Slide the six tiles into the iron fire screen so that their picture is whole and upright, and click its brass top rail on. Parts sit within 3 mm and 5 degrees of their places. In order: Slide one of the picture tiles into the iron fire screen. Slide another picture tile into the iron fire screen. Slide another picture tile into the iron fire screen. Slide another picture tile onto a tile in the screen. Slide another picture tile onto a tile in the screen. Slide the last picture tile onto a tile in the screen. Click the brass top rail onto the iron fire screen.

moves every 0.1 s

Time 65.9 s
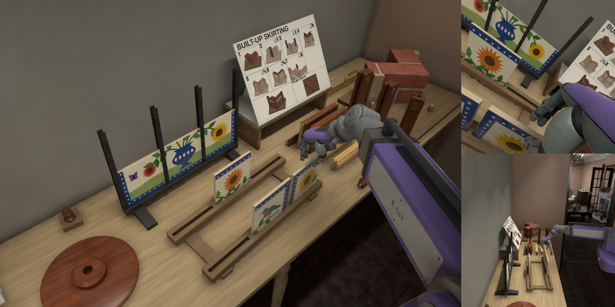C542 R558680441497600498437500577022t515528622i524564623m506566623r491531578l482532570e581626398

R501522499t500504500i500493499m500494500
R501518500t500504500i500494499m500494500
R500512500t500505500i500495499m500494500
R500508500t500505500i500495499m500494500
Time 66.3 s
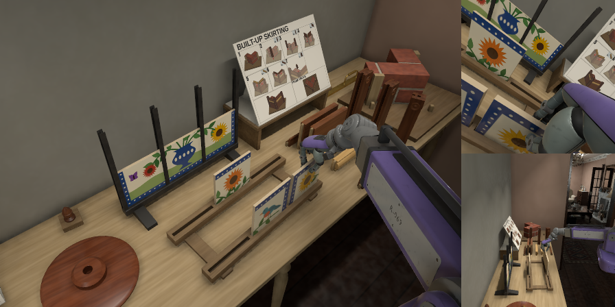C542 R558687441497600497437500577010t515533622i524557622m506559623r491531578l482532570e581632398

Rt500505500i500495499m500494500
Rt500502500m500494500
R501500499t501506498i499497499m500497498r500500499
Rt502517493i498493498m499493496r500499496l501500498
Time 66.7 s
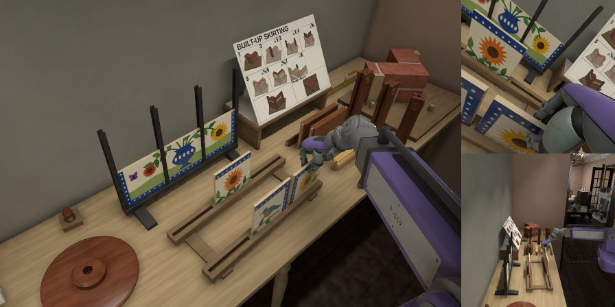C542 R558688441497600498437500578006t515534622i524554621m507555624r491531578l482532570e581633398

Rt504527487i497489496m499489493l502499496
Rt504528486i496487495m499486492r500499496
Rt504528486i496486494m499485492r500499496l502500496
Rr500499496l502500496
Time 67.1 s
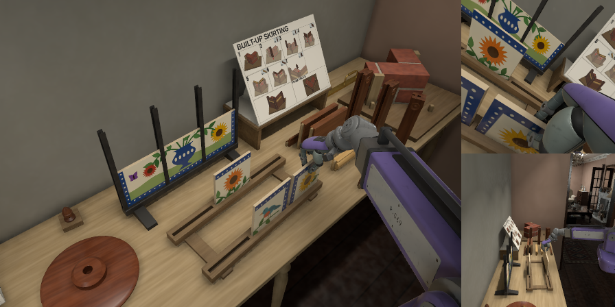C542 R558688441497600498437500578003t514536622i523553621m506555623r491530574l483531565e581633398

Rt504528486r500499496
Rr500499496l501499496
hold
Rr500499496l500499496
Rr500499496
hold
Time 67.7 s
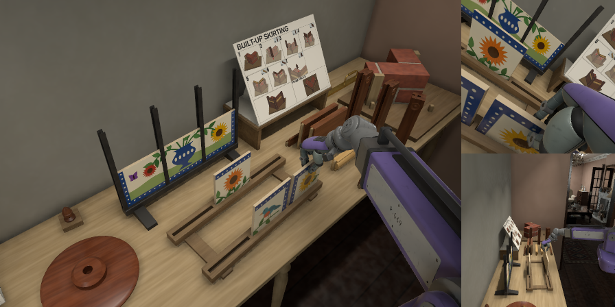C542 R558688441497600498437500577003t514535622i524553621m501555622r492528568l484530558e581633398

Rr500500496l500501499
Rl501500504
hold
hold
Rl501500504
hold
Rl501500504
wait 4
R500492500
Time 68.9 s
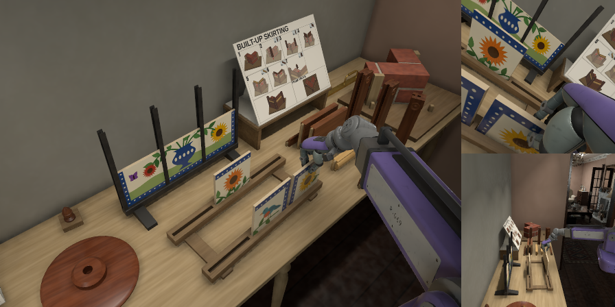C542 R558688441497600498437500577003t514535622i524553621m501555622r492528568l484530561e581633398

R500484500
R500471500
R498460500
R492450502
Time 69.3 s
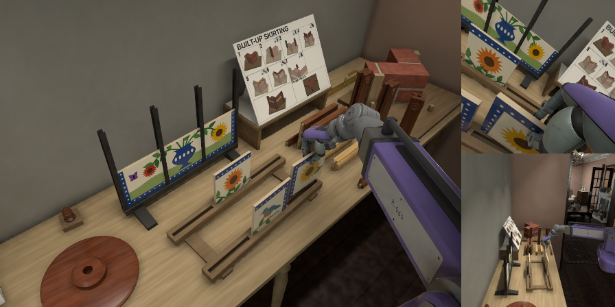C542 R558676441497600498437500578003t515535622i524553621m501553622r492528568l484530561e581625398

R484447504
R472452506
R462458507
R454464507501500501500
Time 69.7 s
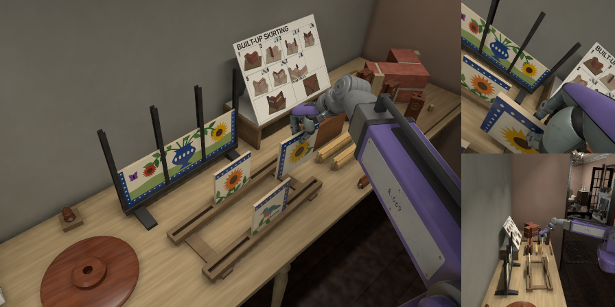C542 R546658444497600498437500578003t515535622i524553621m501553622r492528568l484530561e573610400

R451467505
R451468501
R451467497500500501500
R452466494
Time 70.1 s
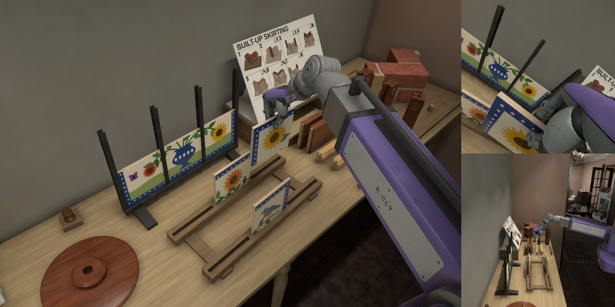C542 R526646444497600498437500578003t515535622i524553621m501553622r492528568l484530561e557600402

R453466492499499501500
R454466492499499501500
R453466492499499502500
R452466493
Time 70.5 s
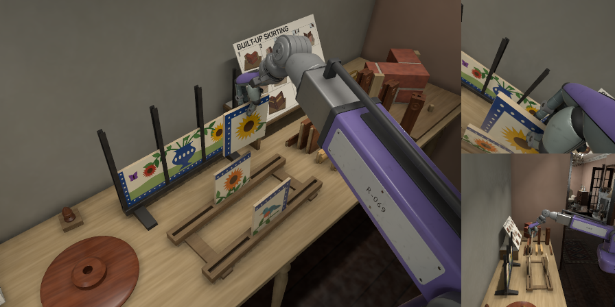C542 R507633441496600497436500577003t515535622i524553621m501553622r492528568l484530561e541589401

R451467494499499501500
R451468495
R451468495
R451467495500499501500
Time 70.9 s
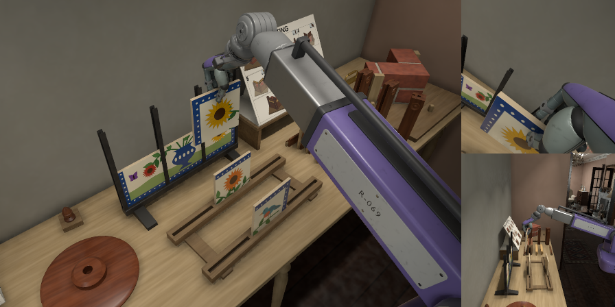C542 R487621439496600496436501577003t515535622i524553621m501553622r492528568l484530561e524579401

R452466494
R453465493499499501500
R453465493
R453467494
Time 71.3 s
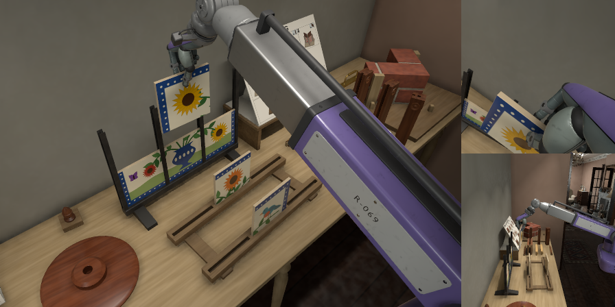C542 R467608437496600495435501576003t515535622i524553621m501553622r492528568l484530561e507567402

R452469495500499502500
R450472496
R450477497499499502500
R455483498499499502500
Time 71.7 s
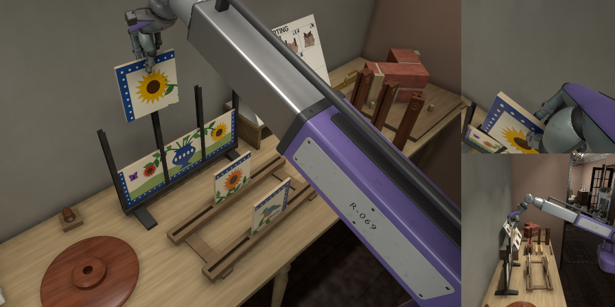C542 R447599436495600494434501575003t515535622i524554621m501553622r492528568l484530561e489558403

R461487499
R468493500500499502500
R475498501
R484502500
